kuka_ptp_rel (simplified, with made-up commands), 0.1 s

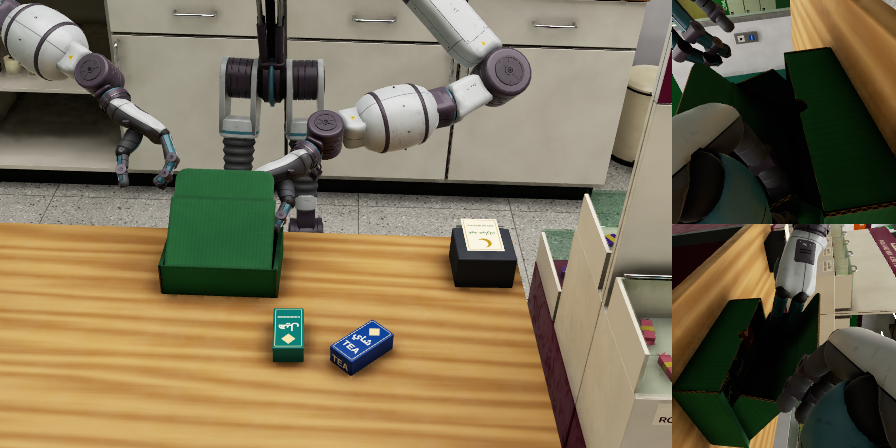R joints 35 75 -54 133 9 -21 -6, 541 -216 166, 79 -3 -62, 12 99 11, 58, tips 21 19 153, 30 97 154, 6 98 155. L joints 42 49 -70 122 -29 -35 10, 598 50 104, 91 7 -42, -15 98 -15, 0, tips 21 -49 152, 29 -69 153, 6 -68 153. Torso joints 539. Base. Camera 2080 185 1152, -82 0 -58, -2 100 2

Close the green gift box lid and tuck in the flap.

R: PTP_REL {A1 4.38, A2 0.47, A3 -2.30, A4 0.36, A5 8.65, A6 -1.50, A7 -4.87}
R: GRIP(78.0)
R: SET_thumb({thumb_x 0.0, thumb_y -3.5, thumb_z 0.0})
R: SET_index({index_x 0.0, index_y 3.5, index_z 0.0})
R: SET_middle({middle_x 0.0, middle_y 3.5, middle_z 0.0})
L: PTP_REL {A1 0.02, A2 0.05, A3 0.03, A4 0.06, A5 -0.01, A6 0.00, A7 0.01}
L: GRIP(0.4)
L: SET_index({index_x 0.0, index_y 1.3, index_z 0.2})
